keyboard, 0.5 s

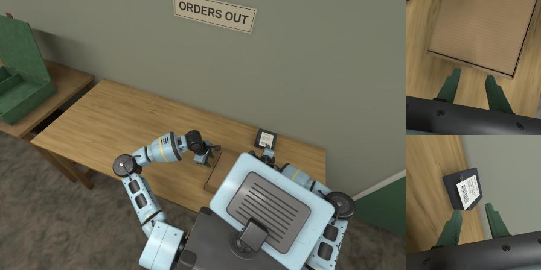R 419 917 609, 32 44 84, 16 -90 41, 40. L 92 884 507, 42 91 5, -34 20 -92, 42. Base. Camera 1071, 5 79 61, 100 -6 0

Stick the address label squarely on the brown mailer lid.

R> d4 f10 w8
